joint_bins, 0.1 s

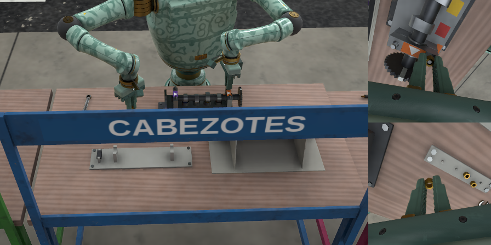R joints 91 79 -91 117 -125 102 -18, 396 -388 114, -1 0 -100, 41 -91 -1, 12. L joints 90 12 -83 96 -136 119 127, 438 -1 147, 0 1 -100, -100 10 0, 12. Torso joints 332. Base. Camera 1720 -679 1359, -66 25 -70, 35 94 1

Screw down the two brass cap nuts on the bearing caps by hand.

132 122 128 130 127 133 100 21 128 128 128 128 128 128 128 20 128 128 128 128
